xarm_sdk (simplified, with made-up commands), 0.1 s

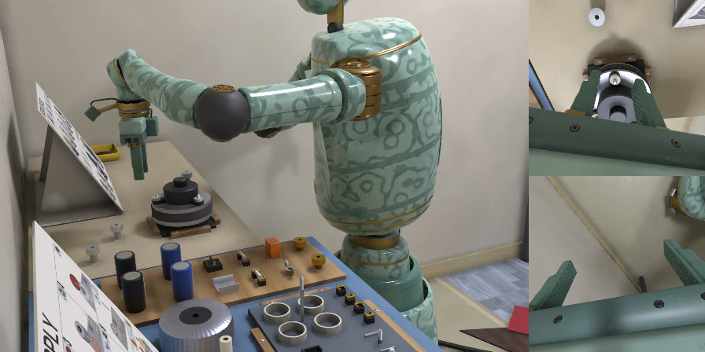R 34 -523 752, -2 -1 -100, 0 100 -1, 110. L 547 223 955, -1 0 -100, 4 -100 0, 40. Base. Camera 267 1376 1328, 1 -95 -32, -100 0 -3
right.set_servo_cartesian([34.3, -523.1, 752.1, -179.3, -1.0, -179.9])
right.set_gripper_position(850)
left.set_servo_cartesian([546.8, 222.9, 954.7, -180.0, 0.4, 2.5])
left.set_gripper_position(309)
base.move(0.0, 0.0, 0.0)

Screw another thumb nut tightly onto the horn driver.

right.set_servo_cartesian([34.5, -523.2, 752.1, -179.3, -1.0, -179.9])
left.set_servo_cartesian([576.2, 248.8, 940.1, -180.1, 0.0, 28.5])
base.move(-0.2, 0.1, 0.0)
